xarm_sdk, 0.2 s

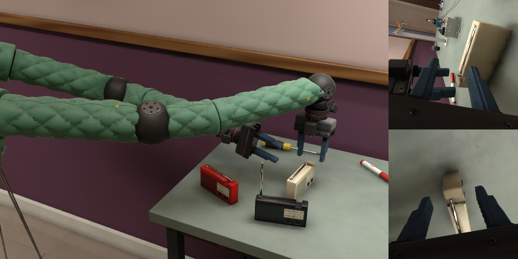R 1080 -412 95, -8 -7 -99, 64 -77 1, 60. L 971 -397 114, 63 -75 -21, -13 16 -98, 41. Camera 378 -1641 886, 24 86 -45, 96 -27 -2
right.set_servo_cartesian([1079.7, -411.7, 95.0, 179.7, 6.0, 39.9])
right.set_gripper_position(462)
left.set_servo_cartesian([970.6, -396.8, 113.7, -101.9, 0.1, -139.9])
left.set_gripper_position(314)

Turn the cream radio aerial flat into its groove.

right.set_servo_cartesian([1078.2, -412.3, 141.6, 179.9, 6.0, 39.9])
left.set_servo_cartesian([935.1, -368.5, 121.9, -103.4, 0.0, -144.4])
left.set_gripper_position(468)
